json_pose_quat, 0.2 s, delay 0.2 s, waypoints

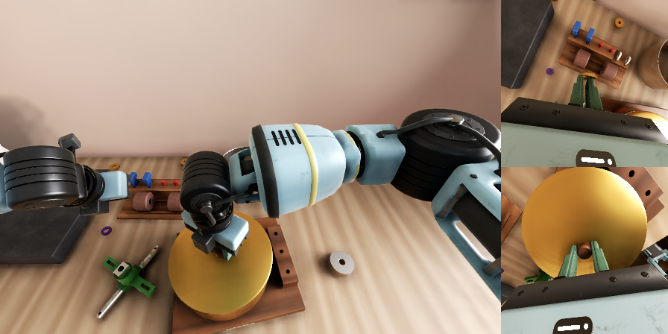R 368 62 120, 0 0 -100, -50 -87 0, 26. L 472 297 172, 53 10 -84, 20 -98 0, 6. Base. Head 0 44. Camera 166 0 555, 72 0 -69, 0 -100 0
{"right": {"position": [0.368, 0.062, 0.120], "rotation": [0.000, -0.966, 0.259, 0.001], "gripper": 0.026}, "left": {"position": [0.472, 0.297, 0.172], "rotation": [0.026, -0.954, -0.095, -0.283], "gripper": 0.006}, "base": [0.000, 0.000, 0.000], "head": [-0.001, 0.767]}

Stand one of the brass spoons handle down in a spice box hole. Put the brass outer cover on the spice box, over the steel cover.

{"right": {"position": [0.368, 0.062, 0.117], "rotation": [-0.001, -0.966, 0.258, -0.006], "gripper": 0.038}, "left": {"rotation": [0.025, -0.955, -0.093, -0.281], "gripper": 0.000}, "head": [0.000, 0.767]}
